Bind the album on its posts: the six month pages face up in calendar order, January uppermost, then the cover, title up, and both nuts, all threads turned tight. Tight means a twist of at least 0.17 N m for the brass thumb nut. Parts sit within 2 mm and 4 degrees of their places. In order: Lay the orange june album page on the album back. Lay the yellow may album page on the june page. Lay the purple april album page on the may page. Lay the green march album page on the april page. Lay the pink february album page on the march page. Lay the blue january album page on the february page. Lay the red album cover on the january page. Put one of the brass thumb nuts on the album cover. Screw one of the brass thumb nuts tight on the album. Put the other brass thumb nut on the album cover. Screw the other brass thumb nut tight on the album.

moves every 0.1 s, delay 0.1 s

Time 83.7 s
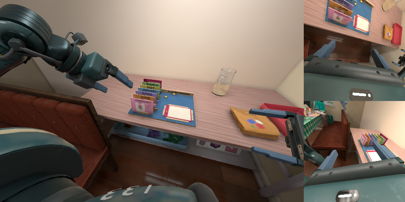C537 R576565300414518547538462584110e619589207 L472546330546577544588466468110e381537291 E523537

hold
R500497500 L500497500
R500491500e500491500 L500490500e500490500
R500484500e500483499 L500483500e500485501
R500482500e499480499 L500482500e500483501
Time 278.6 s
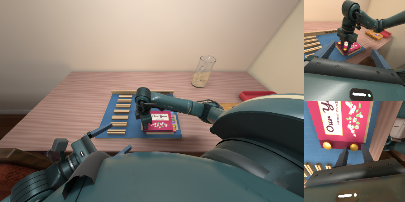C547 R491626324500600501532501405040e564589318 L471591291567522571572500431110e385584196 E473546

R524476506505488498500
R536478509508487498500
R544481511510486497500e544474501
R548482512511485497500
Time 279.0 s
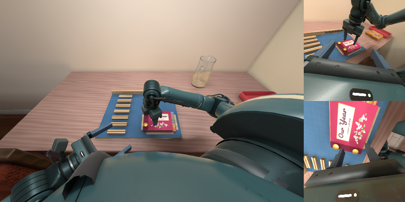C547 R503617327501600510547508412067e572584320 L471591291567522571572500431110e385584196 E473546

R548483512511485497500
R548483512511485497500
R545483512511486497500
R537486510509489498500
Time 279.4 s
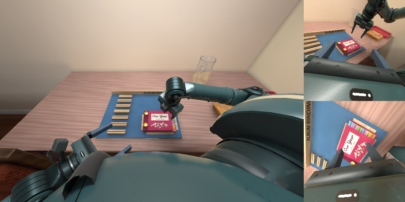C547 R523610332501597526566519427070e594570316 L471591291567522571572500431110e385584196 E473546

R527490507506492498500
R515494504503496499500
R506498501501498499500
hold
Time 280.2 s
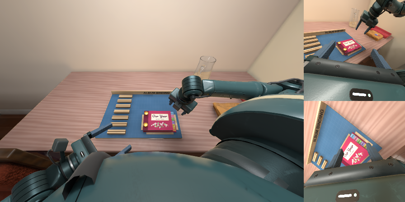C547 R533606334499594534573523436070e608556309 L471591291567522571572500431110e385584196 E473546

hold
hold
hold
hold
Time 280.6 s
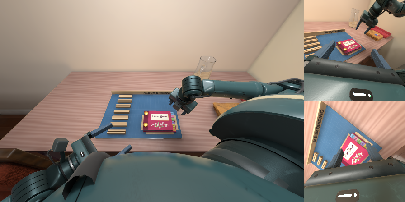C547 R533606334500594534573523436070e608556309 L471591291567522571572500431110e385584196 E473546

done
